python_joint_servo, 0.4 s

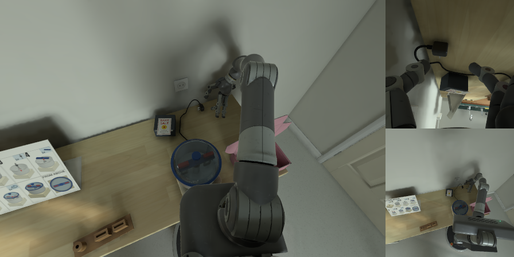R joints 13 71 1 56 -124 -86 -22, 727 -8 92, -12 55 -83, -94 -32 -7, 72, tips 0 -49 176, 30 123 158, 0 47 178, -30 125 157. Torso joints 885. Base. Head -4 57. Camera 10 152 901, 54 -4 -84, -7 -100 0
arm.servo_j([0.235, 1.231, 0.021, 0.974, -2.164, -1.503, -0.391])
arm.gripper.move(0.072)
arm.move_thumb(0.000, -0.049, 0.176)
arm.move_index(0.030, 0.123, 0.158)
arm.move_middle(0.000, 0.047, 0.178)
arm.move_ring(-0.030, 0.125, 0.157)
torso.move(0.885)
base.move(0.000, 0.000, 0.000)
head.move(-0.070, 0.994)

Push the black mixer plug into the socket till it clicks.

arm.servo_j([0.189, 1.296, 0.014, 0.947, -2.158, -1.433, -0.411])
arm.gripper.move(0.073)
arm.move_index(0.030, 0.125, 0.157)
